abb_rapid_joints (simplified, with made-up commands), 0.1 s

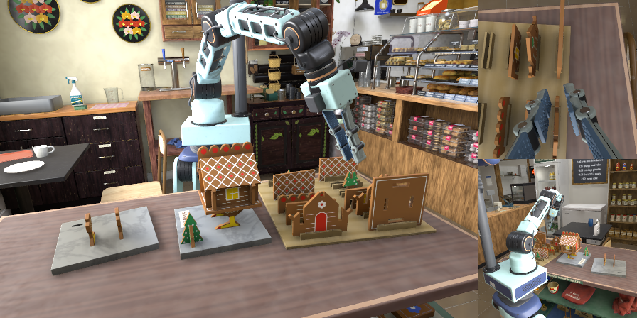R joints -13 54 24 50 4 70 89, 619 369 214, -6 41 -91, 91 40 13, 22. Torso joints 409. Base. Camera 1284 114 427, -95 0 -31, 1 100 -4
MoveAbsJ [-12.6,54.4,23.9,50.4,4.4,69.7,89.4], v10, fine, tool0;
g_MoveTo 22.3;
Set_torso [409.1];
Set_base [0.0,0.0,0.0];

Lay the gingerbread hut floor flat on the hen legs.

MoveAbsJ [-17.8,57.8,22.5,44.5,6.9,69.4,100.4], v400, fine, tool0;
Set_base [0.0,-0.1,0.0];
